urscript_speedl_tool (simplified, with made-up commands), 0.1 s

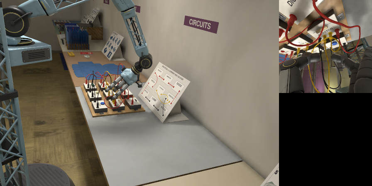R -107 576 1380, -63 77 10, -24 -7 -97, 30, tips 0 -28 158, 30 123 159, 0 26 160, -30 124 157. Base. Camera 712, 3 39 92, 100 -8 0

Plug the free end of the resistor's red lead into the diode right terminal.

speedl(in_tool([-0.022, -0.001, 0.030, 0.02, 0.07, 0.00]), a=5)
rq_move(205)
set_thumb([0.000, 0.000, 0.000])
set_index([0.000, 0.000, 0.000])
set_middle([0.000, 0.000, 0.000])
set_ring([0.000, 0.000, 0.000])
set_base([0.000, 0.000, 0.00])
